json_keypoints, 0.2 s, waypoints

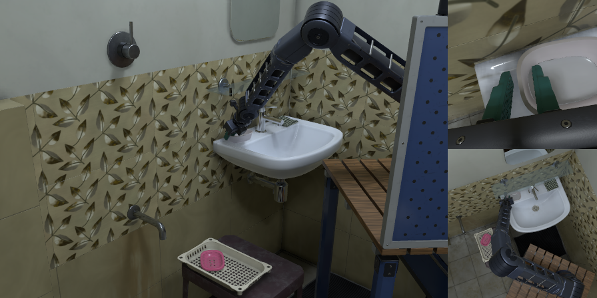R 584 620 844, 61 30 -73, 58 -80 16, 25. Camera -1311 746 1501, 93 -5 -35, -5 -100 1
{"arm": {"points": [510.4, 584.3, 932.2, 570.8, 637.9, 840.6, 596.7, 602.2, 847.7]}}

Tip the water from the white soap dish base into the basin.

{"arm": {"points": [510.5, 584.3, 931.6, 571.9, 636.3, 840.3, 595.5, 603.8, 846.8]}}
